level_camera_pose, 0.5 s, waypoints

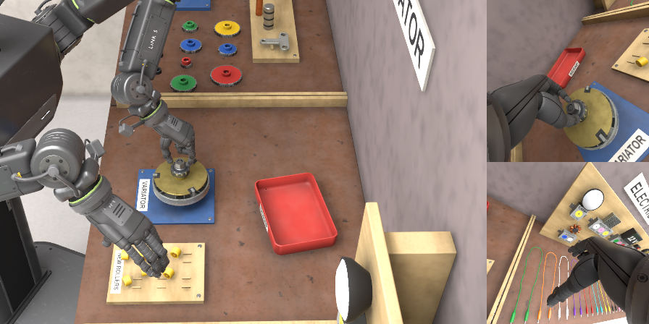R -156 893 712, 0 100 0, 92 0 -39, 81, tips 13 -10 103, 18 89 104, 3 90 105, -11 90 102, -24 88 86. L -125 1119 1145, -1 100 1, -98 -1 19, 16, tips 12 -19 105, 13 -60 106, 5 -36 62, -8 -34 55, -18 -33 48. Base. Camera 1235, 1 70 71, 100 -1 0
R461723428500600500592500461081t500500500i500500500m500500500r500500500l500500500 L469780536499600501402499519016t500500500i500500500m500500500r500500500l500500500 B500500500

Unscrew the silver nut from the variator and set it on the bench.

L469780537501600501481499598016t499500500i500501500m499500500l501500503
